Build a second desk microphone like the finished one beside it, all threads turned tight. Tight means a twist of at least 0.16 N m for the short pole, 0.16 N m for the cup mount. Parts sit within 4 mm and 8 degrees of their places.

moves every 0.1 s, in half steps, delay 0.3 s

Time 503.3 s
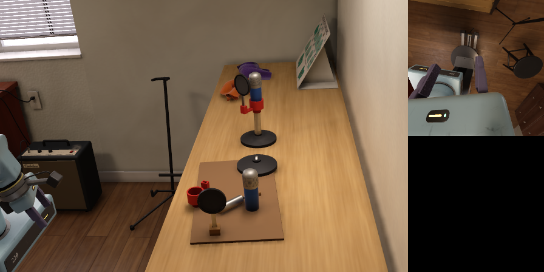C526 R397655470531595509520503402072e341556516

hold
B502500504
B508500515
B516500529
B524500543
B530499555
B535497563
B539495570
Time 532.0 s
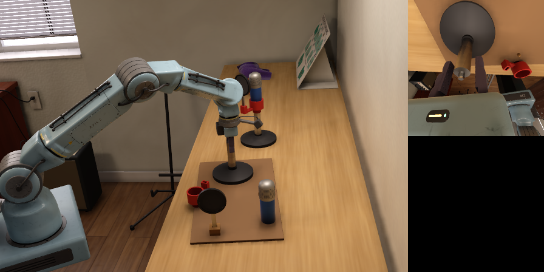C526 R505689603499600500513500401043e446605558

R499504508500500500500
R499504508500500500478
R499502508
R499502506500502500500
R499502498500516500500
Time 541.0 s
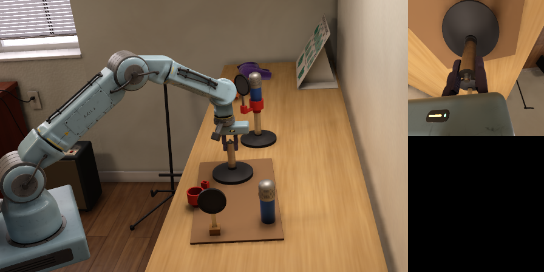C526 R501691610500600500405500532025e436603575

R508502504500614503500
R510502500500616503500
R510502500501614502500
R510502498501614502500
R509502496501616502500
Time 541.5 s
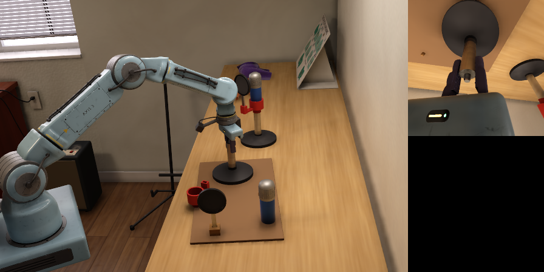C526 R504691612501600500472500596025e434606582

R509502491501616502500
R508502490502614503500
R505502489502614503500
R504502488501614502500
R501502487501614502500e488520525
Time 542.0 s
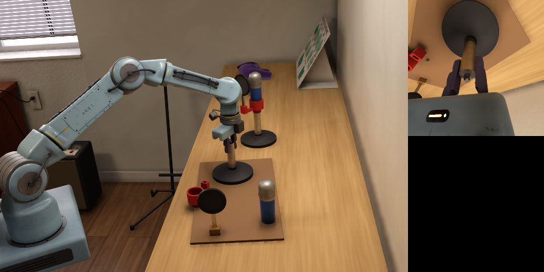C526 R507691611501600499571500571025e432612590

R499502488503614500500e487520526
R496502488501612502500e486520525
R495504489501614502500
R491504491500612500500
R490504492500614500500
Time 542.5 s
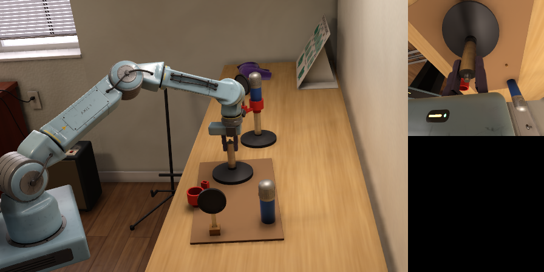C526 R507691608500600499596500472025e430617596

R489504495501610502500
R489504495501604502500
R492504499500580500500
R494504499500556500500
R497504500500528500500
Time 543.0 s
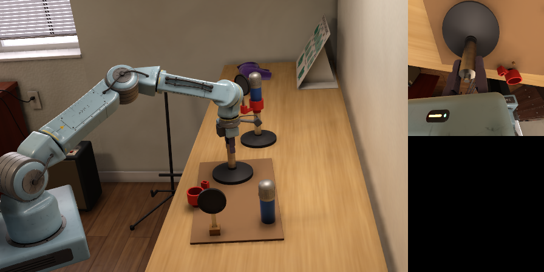C526 R505691606500600500525500403025e425622603

R499504498500510500500
hold
hold
R500504497500498500510
R501504494500496500500
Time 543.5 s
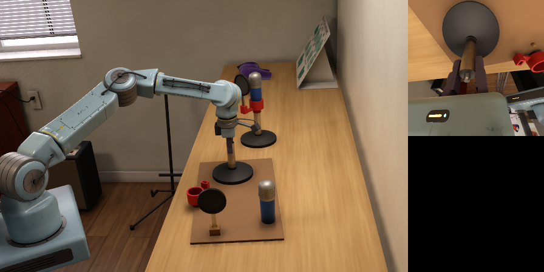C526 R504691605500600500489500401025e423625606

R503504493500484500500
R504500495500466500500
R509498499500436500500
R513498501500408500500
R513500505500392500500e519482475
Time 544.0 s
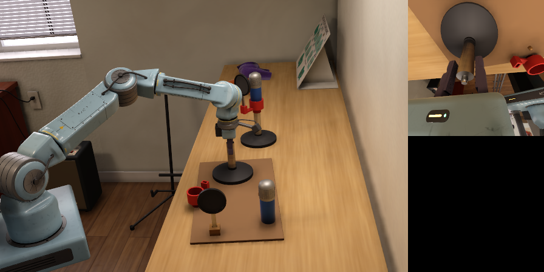C526 R504691604500600500497500400035e424625605

R512500511500390500500
R512500514500386500500
R509498513502386499500
R505500514500384500500
R502500516500384500500
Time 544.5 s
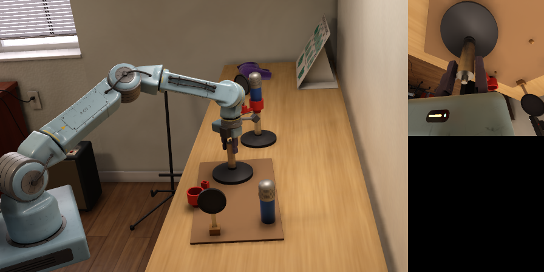C526 R507691606500600499576500435035e428620600

R499500516500386500500
R495498518500386500500
R492500516499386498500
R489500512500388500500
R487500509500388500500
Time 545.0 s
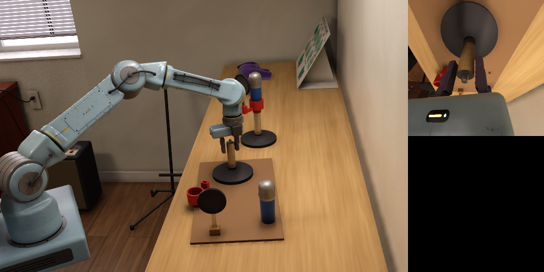C526 R508691610500600500589500546035e433615591

R486500505500388500500e500480483
R482500503500386500500
R483498500500386500500
R485500496500388497500
R485500493500386497500
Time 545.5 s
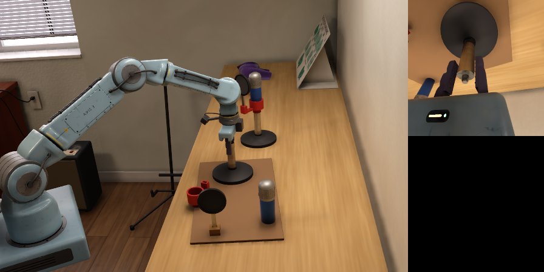C526 R505691613500600500514500599035e433610587

R486500490500386500500
R489500488500386500500
R492500486500386500500
R496498483499384498500
R500500483499386498500
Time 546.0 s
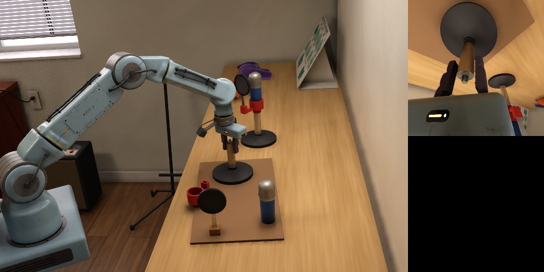C526 R501691611500600500420500561035e435604579

R503500483500386500500
R504500485500392500500
R508500487500390500500
R512500489500392500500
R513500491500400500500
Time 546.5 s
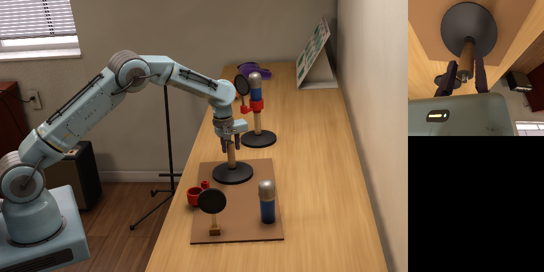C526 R500691607500600500408500460035e439602569

R509500496502420499500
R507500503502448499478
R505500504500474500500
R502500503
R500500503501514502500
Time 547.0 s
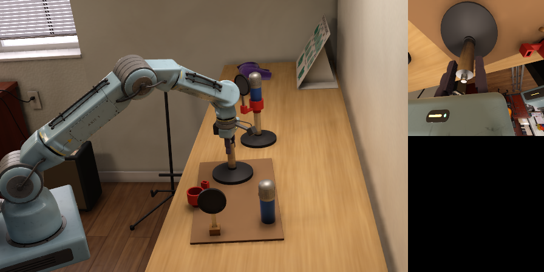C526 R503691605500600500471500404035e444604561

R496500501501534502500
R492502503500564500500e486490522
R491502504500590500500
R490502507501604502500
R493502507501608502500
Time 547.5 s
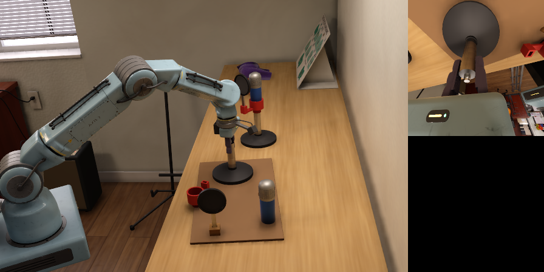C526 R503691606500600500462500407025e444604561

R494502509501614502500
R495502511501614502500
R498502511500616500500
R502502510500614500500
R504502509501614502500
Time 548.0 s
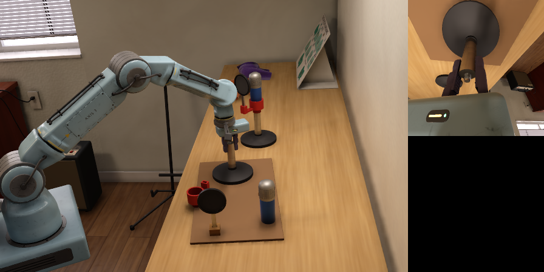C526 R501691608500600500402500481025e440602569

R506502508501616502500
R507502507500614503500
R509502506500616503500
R511502502501618502500
R512502499501616502500e491524533
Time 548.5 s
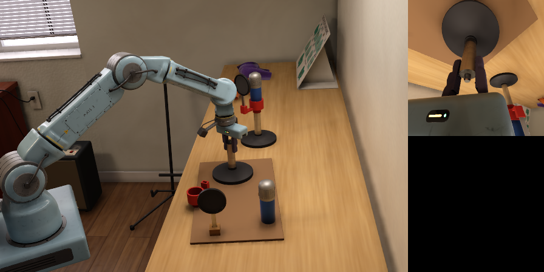C526 R503691611501600500444500583025e435605580

R510502498501616502500
R511502495501614502500
R509502491502614503500
R508502490502616503500
R505502489501618502500
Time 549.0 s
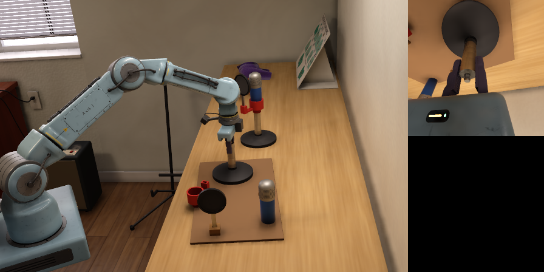C526 R506691611501600499537500593025e433610587

R504504488503618500500
R501504487503612500500
R498504487503616500500
R496504488501614502500e485522528
R494504487501614502500e484524529
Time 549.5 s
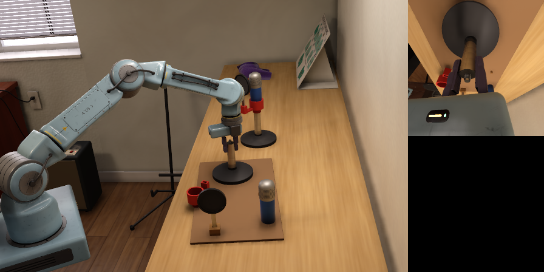C526 R507691609500600499599500511025e431615593

R491504491501610502500
R490504492501604502500
R491504494500592500500
R492504496500578500500
R493504497501564502500
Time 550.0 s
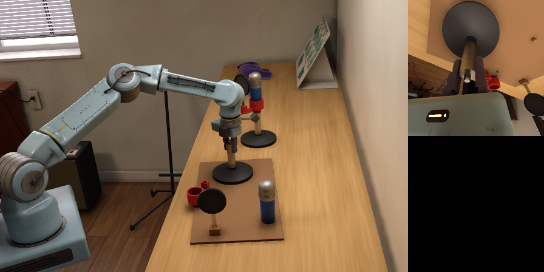C526 R506691606500600500559500420025e427620600

R494504499501556502500
R494504499501542502500
R497504500501530502500
R497504500500516500500
hold
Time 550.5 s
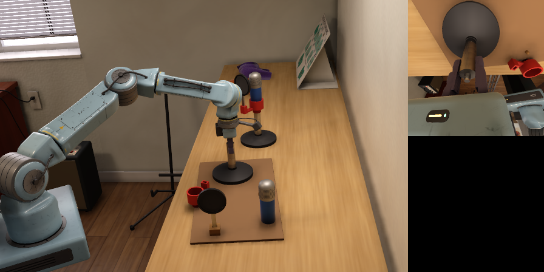C526 R504691605500600500500500400025e424624605

hold
R499504498501502502512
R499504496
R499502496
R499496496
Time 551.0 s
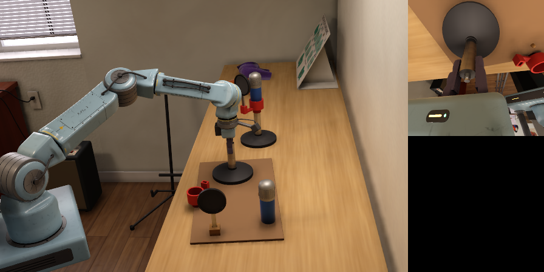C526 R504691605500600500490500400025e423625606

R499482496
R500466497500498500503
R499446498500494500500
R497436495500488500509
R490448490500468500500
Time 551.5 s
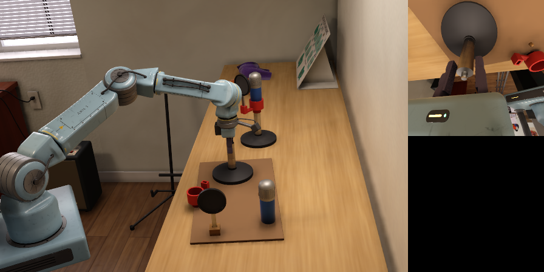C526 R504689604500600500489500401039e423624605

R484470484500444500512
R478494479499422498500e483458490
R474508474499406498510
R470516472500396500500
R472516471500394500500
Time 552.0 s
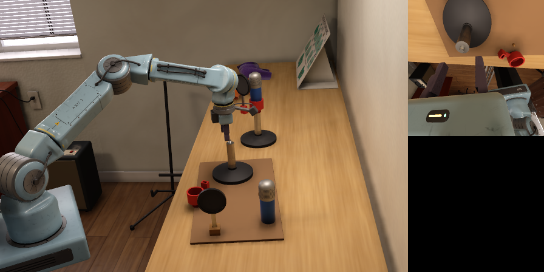C526 R501677602500600500521500402058e421613602

R472516471500396500500
R470516472500396500500
R470514472499396498500
R469516470499394498500
R472516471498396501500
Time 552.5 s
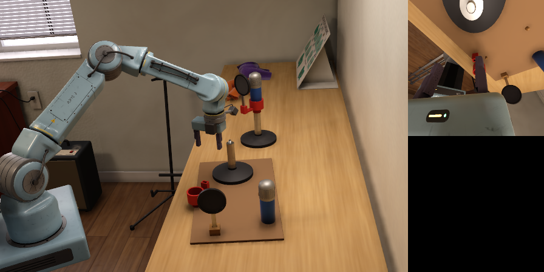C526 R493681594500600500592500462065e418600595

R471516469498394501500
R470516472500394500500
R470514472500396500500
R472514471500396500500
R472516471500396500500
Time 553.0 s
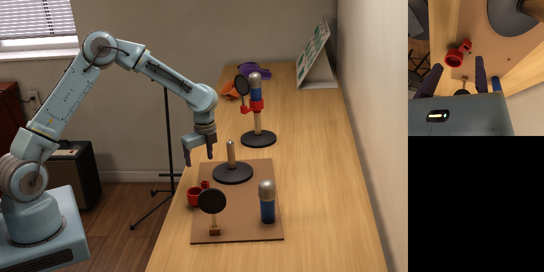C526 R485686586500600500582500557065e418589583

R472516471499396498500
R470516472499394498500
R469516470500396500500
R472516471500398500500
R471516469499394498500
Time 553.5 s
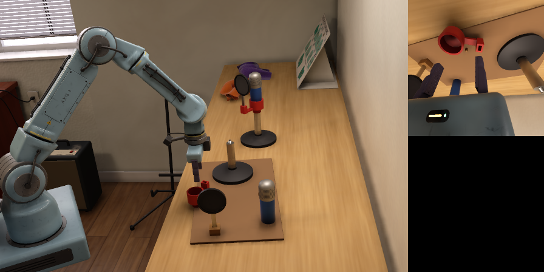C526 R478690578500600500497500600065e420581568

R470516472499396498500
R472516474500402500500
R476514476500416500500
R483508483500438500500
R490504490500460500500
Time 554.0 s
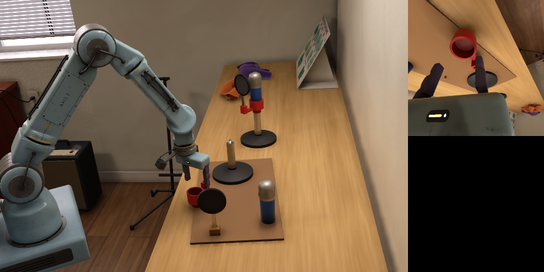C526 R470694570500600500416500554065e423578555

R495502493500482500500
hold
R500500500
hold
R500502500
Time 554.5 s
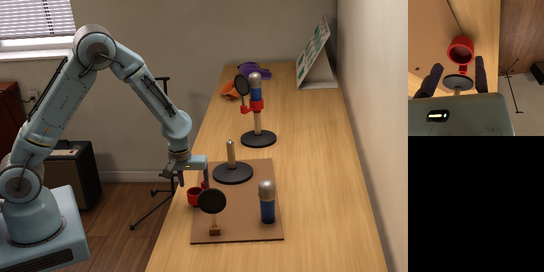C526 R466696567500600500401500514065e425577548

R501510502
R502520503
R502536503
R501544502
R503538500
R506526498500500500475
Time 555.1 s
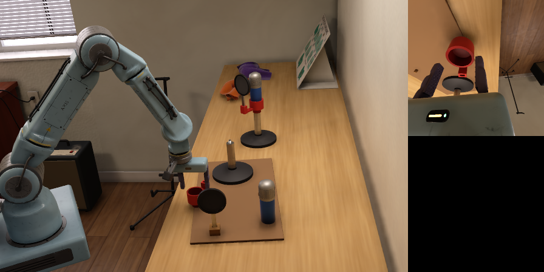C526 R467700567500600500401500515065e427580549

R506514498
hold
R502500499
R502498499
R502490499
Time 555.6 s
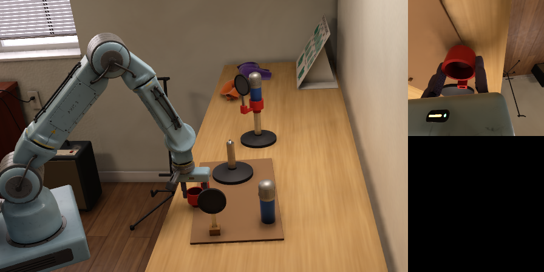C526 R468707567500600500401500515053e432584550

R500480500e485486506
R498464501e475478503
R498454501e471472494
R500460500e477478492
R500474500e485486493
